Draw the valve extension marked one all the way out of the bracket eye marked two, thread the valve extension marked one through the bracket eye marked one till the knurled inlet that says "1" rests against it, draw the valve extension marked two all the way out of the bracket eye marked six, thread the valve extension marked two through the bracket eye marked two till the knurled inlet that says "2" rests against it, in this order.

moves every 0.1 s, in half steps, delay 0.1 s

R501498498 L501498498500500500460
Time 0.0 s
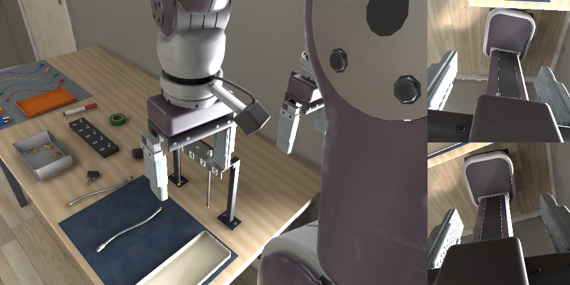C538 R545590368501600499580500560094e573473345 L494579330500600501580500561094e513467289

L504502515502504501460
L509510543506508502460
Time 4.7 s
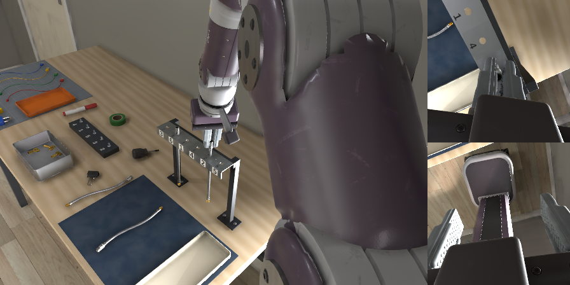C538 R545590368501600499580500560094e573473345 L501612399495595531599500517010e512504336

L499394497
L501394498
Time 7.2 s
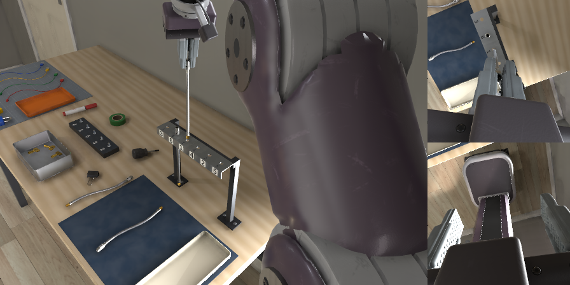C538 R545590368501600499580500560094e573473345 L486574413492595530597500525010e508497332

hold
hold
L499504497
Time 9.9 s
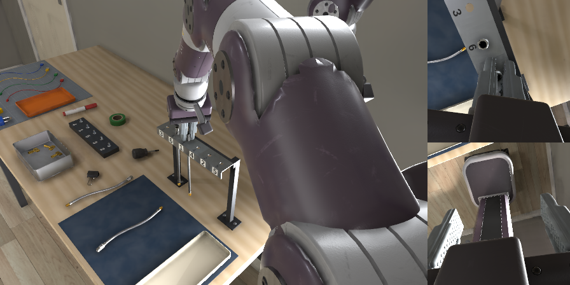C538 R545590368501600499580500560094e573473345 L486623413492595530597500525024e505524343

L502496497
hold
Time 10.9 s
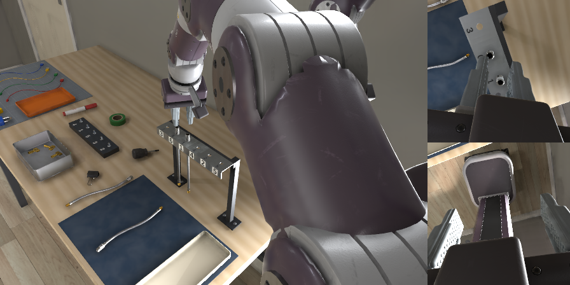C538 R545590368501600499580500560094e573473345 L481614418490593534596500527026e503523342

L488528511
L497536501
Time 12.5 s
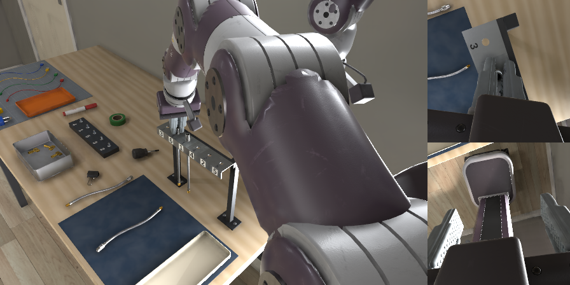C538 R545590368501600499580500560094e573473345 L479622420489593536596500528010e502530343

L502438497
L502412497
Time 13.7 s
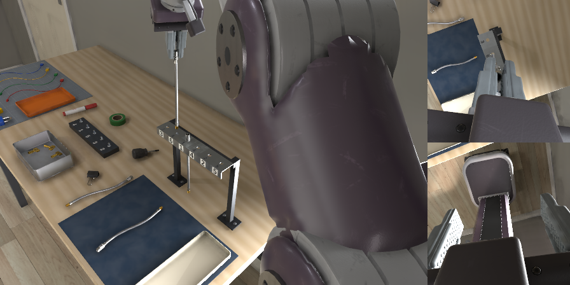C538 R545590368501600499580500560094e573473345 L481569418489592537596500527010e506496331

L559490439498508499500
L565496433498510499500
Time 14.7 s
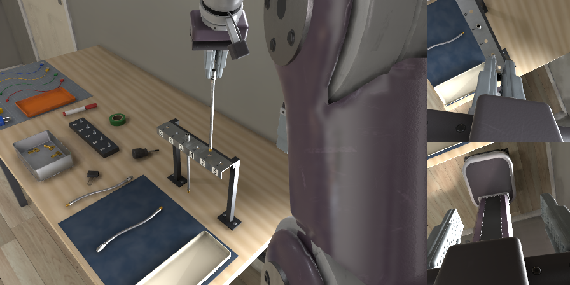C538 R544590368501600499580500560094e573473345 L501572399494593537599500517010e515483319

hold
hold
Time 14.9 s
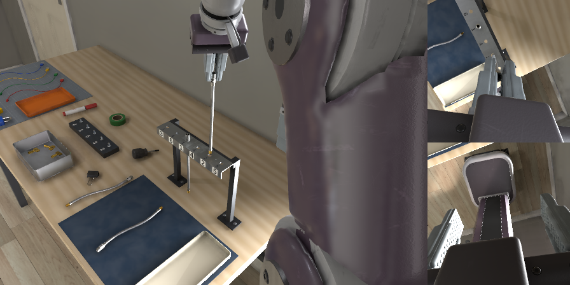C538 R545590368501600499580500560094e573473345 L501573399494593537599500517010e515483319

hold
L499504497
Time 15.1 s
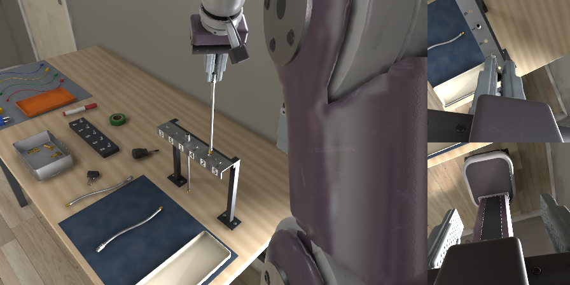C538 R545590368501600499580500560094e573473345 L501573399494593537599500517010e515483319

L499514497
L499528497
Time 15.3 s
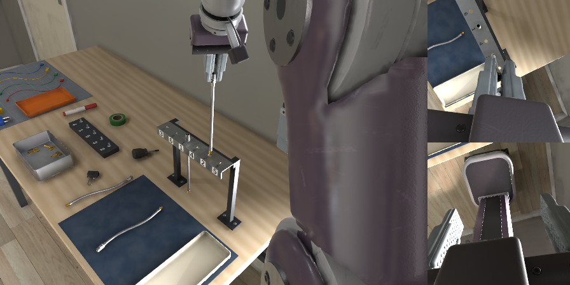C538 R545590368501600499580500560094e573473345 L500574399494593537599500517010e514484319

L499540497
L501554498
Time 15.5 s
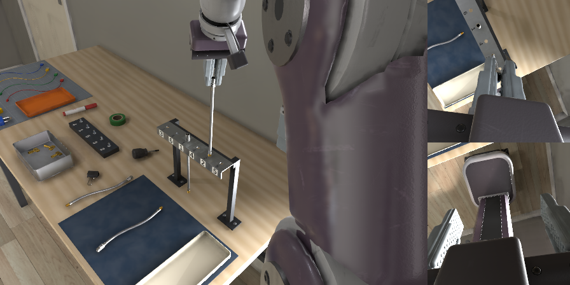C538 R545590368501600499580500560094e573473345 L500578399494593537599500517010e514486321

L502568497
L501576498497500501500
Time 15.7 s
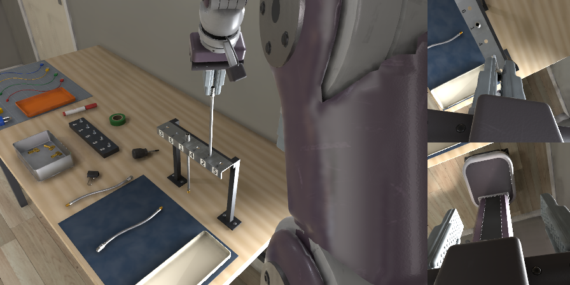C538 R545590368501600499580500560094e573473345 L500585399494593537599500517010e514489324

L499582497
L502584497496500499500
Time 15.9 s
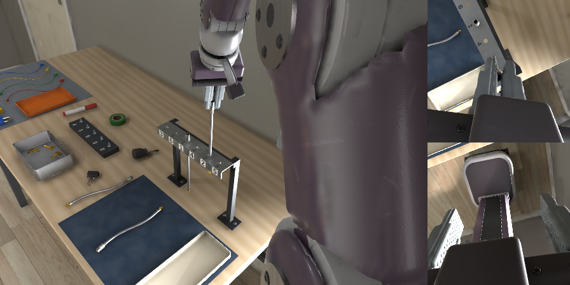C538 R545590368501600499580500560094e573473345 L500594399494593535599500517010e513495329

L502584494494500498500
L501580496494500498500
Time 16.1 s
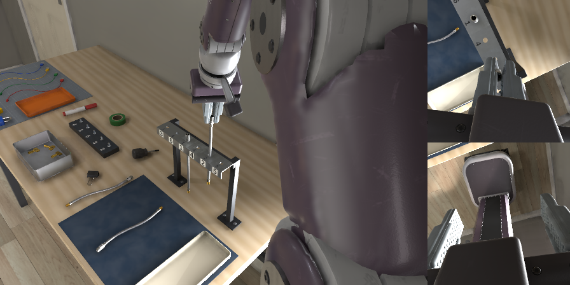C538 R545590368501600499580500560094e573473345 L501604399494594533599500517010e512501333

L502572497494500498500
L502556497493500500500
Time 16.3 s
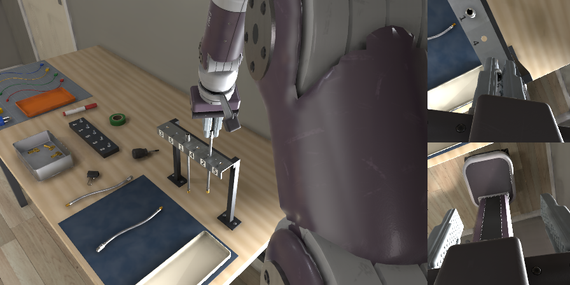C538 R545590368501600499580500560094e573473345 L501613398495595530599500517010e512507336

L501536496493500500500
L501522496
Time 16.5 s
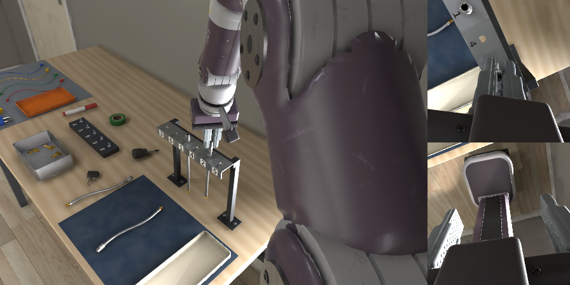C538 R545590368501600499580500560094e573473345 L501618399495596528599500517010e512509337

L501512498
L501506503498500499500
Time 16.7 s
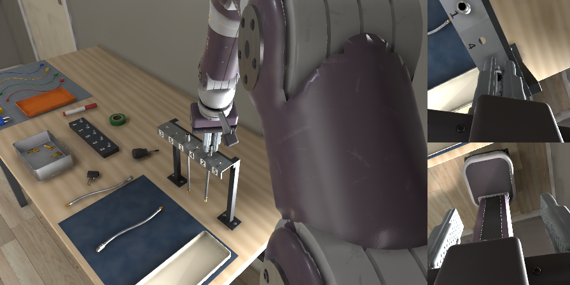C538 R545590368501600499580500560094e573473345 L500621399495596527599500517010e511512339

L499506504500500500500
L500510500513500502500
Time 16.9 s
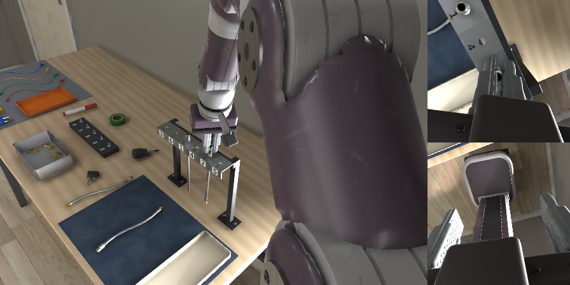C538 R545590368501600499580500560094e573473345 L500621399496596526599500517010e511513339

L502510494522500503500
L502500494517500504500
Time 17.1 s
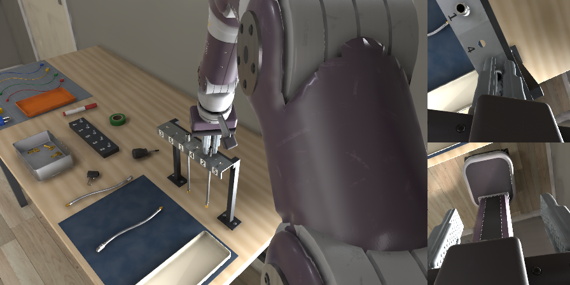C538 R544590368501600499580500560094e573473345 L500623399495594533599500517010e511512338

hold
hold
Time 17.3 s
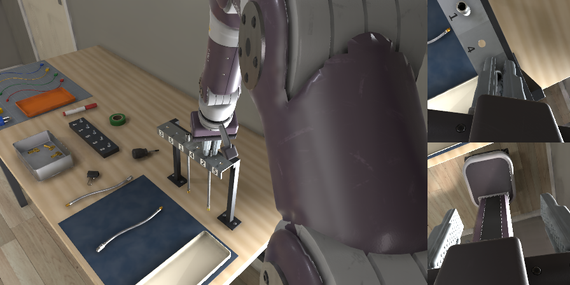C538 R545590368501600499580500560094e573473345 L500623399493592538599500517010e512512338

hold
L502498497500498500516
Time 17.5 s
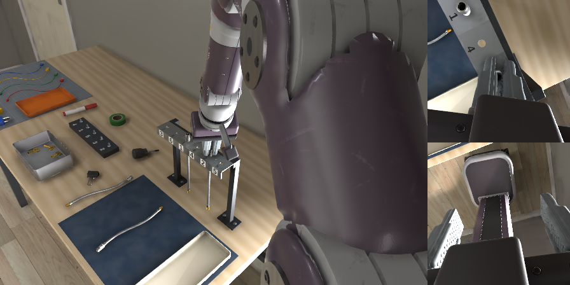C538 R545590368501600499580500560094e573473345 L500623399493593537599500517010e512512338

hold
hold
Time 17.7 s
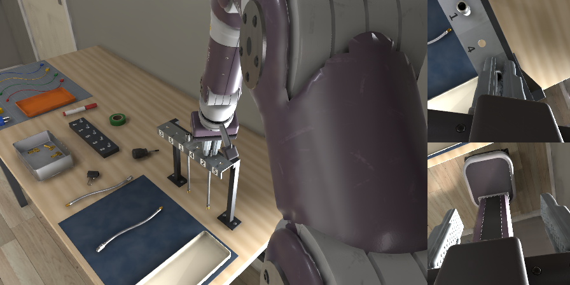C538 R545590368501600499580500560094e573473345 L501623399493593537598500517026e512512338

L501498498
hold
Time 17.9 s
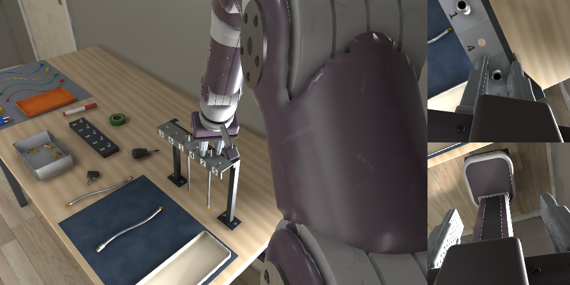C538 R545590368501600499580500560094e573473345 L501623399493593537598500517026e512512338

hold
hold
L499470497
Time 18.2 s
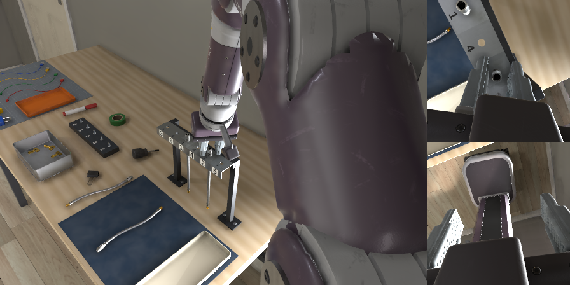C538 R545590368501600499580500560094e573473345 L501623399493593537598500517026e512512338

L501440496
L502416489
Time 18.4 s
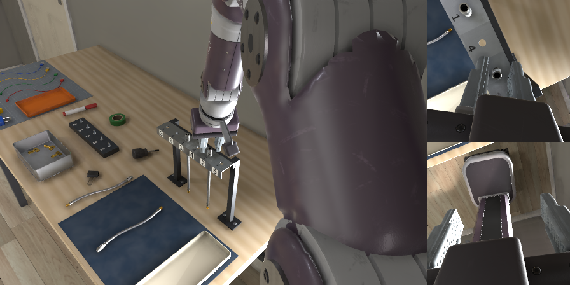C538 R545590368501600499580500560094e573473345 L500616399493593537598501517026e512507336

L503402485
L505406482
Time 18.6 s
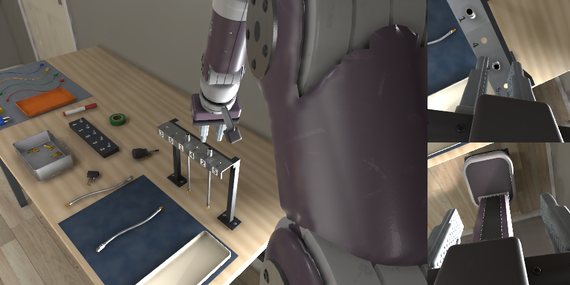C538 R545590368501600499580500560094e573473345 L501606397493592537598500517026e513499331

L504426481
L502460487
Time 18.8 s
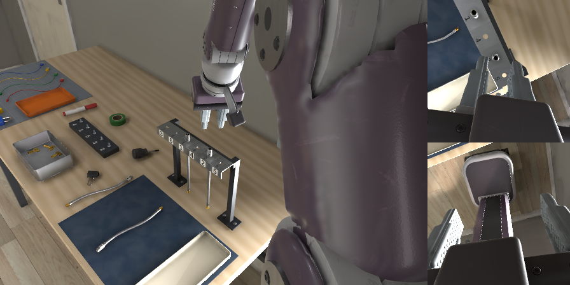C538 R545590368501600499580500560094e573473345 L501598395493592537598501517026e514493327

L501484496
L500496500
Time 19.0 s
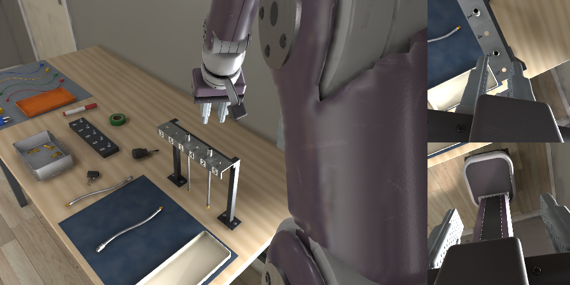C538 R545590368501600499580500560094e573473345 L501596395493593537598501517026e514492326

hold
hold
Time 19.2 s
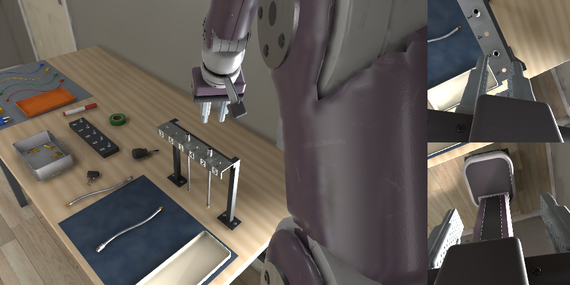C538 R545590368501600499580500560094e573473345 L501596395493593537598501517026e514492326

hold
hold
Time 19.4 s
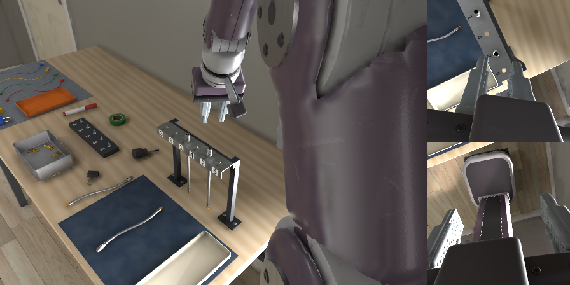C538 R545590368501600499580500560094e573473345 L501596395493593537598501517026e514492326

hold
hold
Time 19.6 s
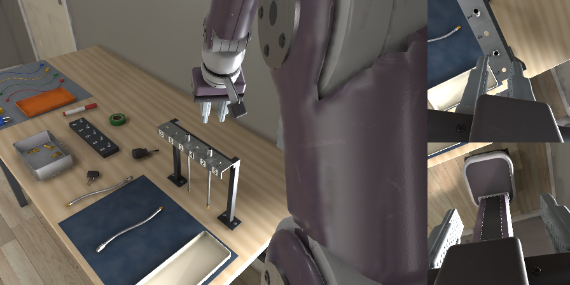C538 R545590368501600499580500560094e573473345 L501596395493593537598501517026e514492326

hold
hold
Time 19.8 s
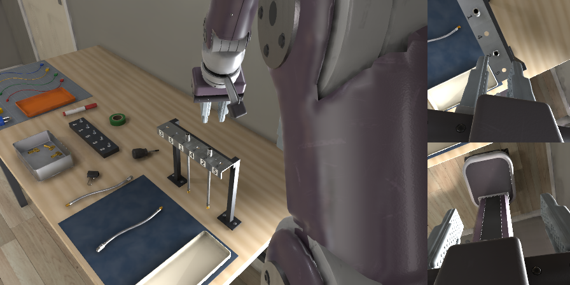C538 R545590368501600499580500560094e573473345 L501596395493593537598501517026e514492326

hold
hold
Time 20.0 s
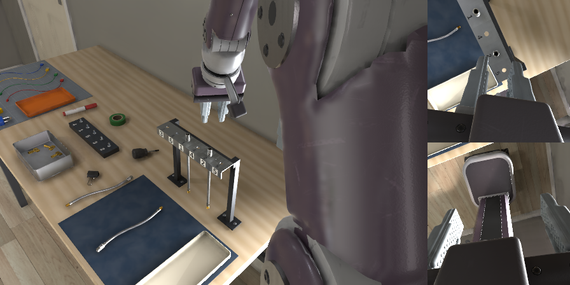C538 R545590368501600499580500560094e573473345 L501596395493593537598501517026e514492326

hold
hold
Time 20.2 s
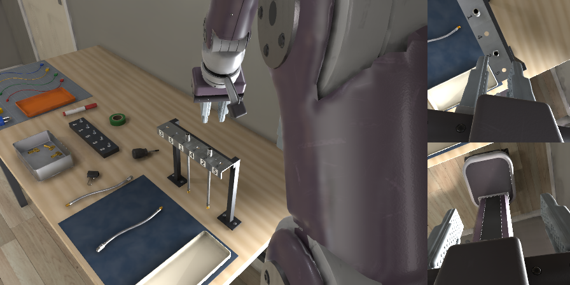C538 R545590368501600499580500560094e573473345 L501596395493593537598501517026e514492326

done
